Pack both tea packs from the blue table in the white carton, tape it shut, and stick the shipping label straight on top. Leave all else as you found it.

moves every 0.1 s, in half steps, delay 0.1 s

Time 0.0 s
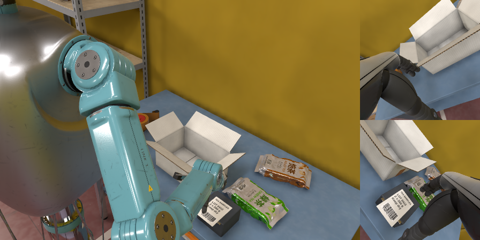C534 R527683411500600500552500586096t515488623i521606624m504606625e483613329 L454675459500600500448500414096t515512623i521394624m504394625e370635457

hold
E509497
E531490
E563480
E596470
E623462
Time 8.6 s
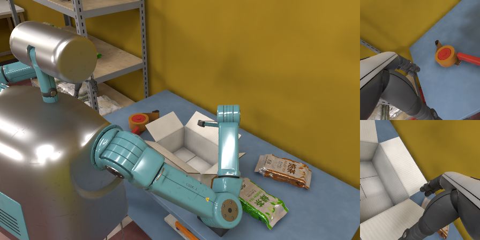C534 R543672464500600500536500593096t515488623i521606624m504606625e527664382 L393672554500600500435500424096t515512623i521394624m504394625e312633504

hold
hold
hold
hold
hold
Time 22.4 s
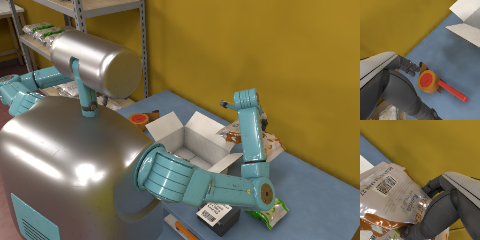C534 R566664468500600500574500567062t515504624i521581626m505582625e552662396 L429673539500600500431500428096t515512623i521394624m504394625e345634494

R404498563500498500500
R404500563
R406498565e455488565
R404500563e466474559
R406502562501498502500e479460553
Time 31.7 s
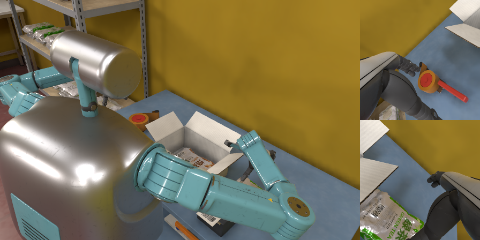C534 R574697450500600500576500565096t515464607i521630607m504630608e564647361 L429673539500600500431500428096t515512623i521394624m504394625e345634494

R500568497
R498526501
hold
hold
hold
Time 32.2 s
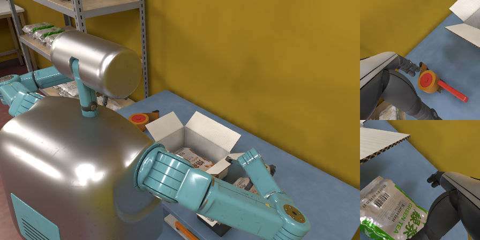C534 R576711449500600500576500565096t515464607i521630607m504630608e562652360 L429673539500600500431500428096t515512623i521394624m504394625e345634494

R509528492
R516556484
R514570486500498500500
R509568492
R503566497
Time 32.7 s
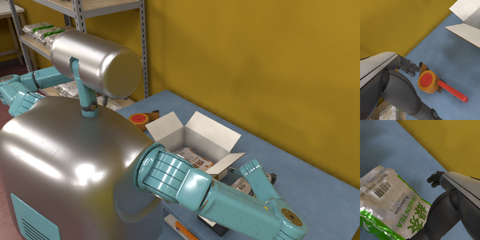C534 R578722447500600500575500566096t515464607i521630607m504630608e560654359 L429673539500600500431500428096t515512623i521394624m504394625e345634494

R500560500e490522513
R500538500
R500514500
hold
hold
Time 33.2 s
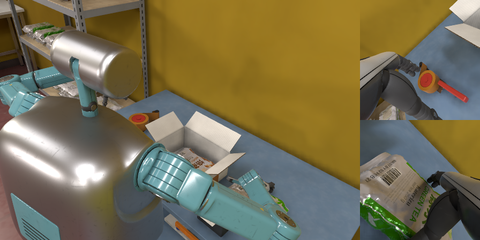C534 R578732447500600500575500566096t515464607i521630607m504630608e558659361 L429673539500600500431500428096t515512623i521394624m504394625e345634494

hold
Rt500505505i500493506m500494505
Rt500511509i500488510m500489509
Rt500512509i500486510m500488510
Rt500510507i500486510m500488509
Rt500506504i500486508m500487508
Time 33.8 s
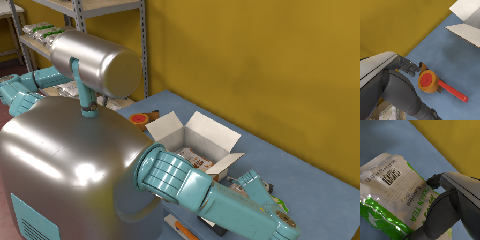C534 R578732447500600500575500566096t515474615i521617617m504619618e558659361 L429673539500600500431500428096t515512623i521394624m504394625e345634494

Rt500504502i500486507m500487506
Rt500504502i500484504m500487504
Rt500505503i500488502m500487502
Rt500508505i500491501m500489501
Rt500509504i500489500m500488500
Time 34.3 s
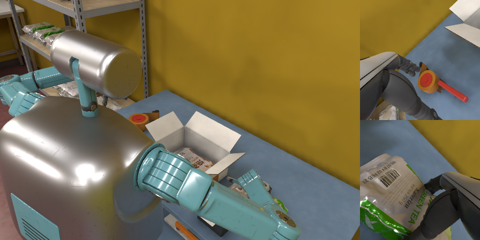C534 R578732447500600501575500566096t515481620i521598625m504601625e558659361 L429673539500600500431500428096t515512623i521394624m504394625e345634494

Rt500513504i500494500m500489500
Rt500516503i500494500m500495500
Rt500505502i500496500m500495500
Rt500499500m500495500
hold
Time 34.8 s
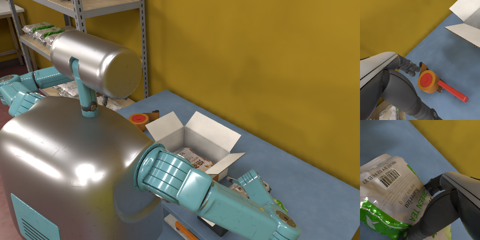C534 R578732447500600500575500566088t515490624i521592625m504593625e558659361 L429673539500600500431500428096t515512623i521394624m504394625e345634494

R500500500t500503501i500500501m500502500
Rt500510503i500496501m500501500
Rt500516504i500492501m500498500
Rt500518504i500489501m500495500
Rt500515503i500490500m500495500
Rt500512502m500496500
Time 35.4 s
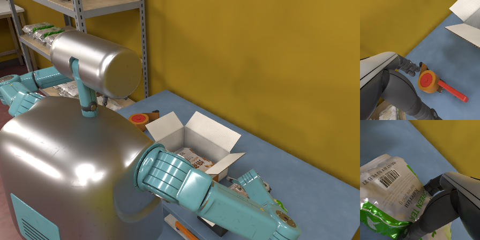C534 R578732447500600500575500566080t515496625i521588626m504593626e558659361 L429673539500600500431500428096t515512623i521394624m504394625e345634494

Rt500510501i500493499m500496499
Rt500509501i500493500m500496500
Rt500509500i500493500m500496500
Rt500509500i500493500m500496500
Rm500496500
R505486496t500509500i500492500m500495500
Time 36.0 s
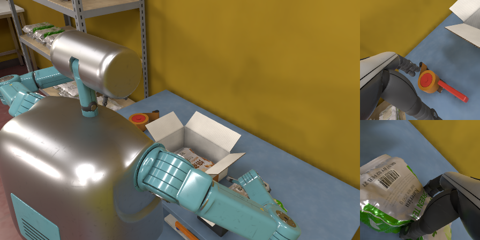C534 R578732447500600500575500566066t516504626i521583626m504588625e558659361 L429673539500600500431500428096t515512623i521394624m504394625e345634494

R513458487i500492499
R523436478t499509499m500496499
R528424471i500493499m500496499
R525414474t500509499i500493499m500496499
R516400484t500507500m500495500
